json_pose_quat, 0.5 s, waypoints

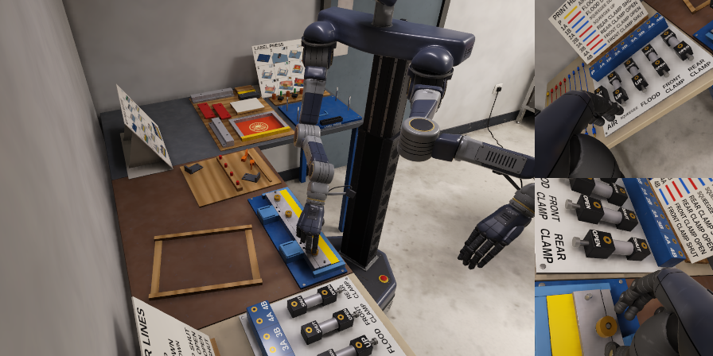R 513 134 79, 0 -1 -100, 91 42 0, 33, tips 15 23 124, 23 71 125, 6 71 125, -10 40 66, -21 40 59. L 401 560 274, 0 0 -100, -92 38 0, 96, tips 15 12 123, 21 -106 124, 4 -106 125, -13 -107 122, -28 -104 102. Base. Camera 1257 632 1014, -58 -55 -60, -68 73 -1
{"right": {"position": [0.513, 0.134, 0.079], "rotation": [0.003, 0.537, 0.843, -0.002], "gripper": 0.033, "thumb": [0.015, 0.023, 0.124], "index": [0.023, 0.071, 0.125], "middle": [0.006, 0.071, 0.125], "ring": [-0.010, 0.040, 0.066], "little": [-0.021, 0.040, 0.059]}, "left": {"position": [0.401, 0.560, 0.274], "rotation": [0.002, 0.555, -0.832, 0.000], "gripper": 0.096, "thumb": [0.015, 0.012, 0.123], "index": [0.021, -0.106, 0.124], "middle": [0.004, -0.106, 0.125], "ring": [-0.013, -0.107, 0.122], "little": [-0.028, -0.104, 0.102]}, "base": [0.000, 0.000, 0.000]}

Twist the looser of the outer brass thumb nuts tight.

{"right": {"position": [0.513, 0.136, 0.081], "rotation": [-0.001, 0.256, 0.967, 0.002], "index": [0.023, 0.072, 0.125]}, "left": {"position": [0.401, 0.560, 0.273]}}
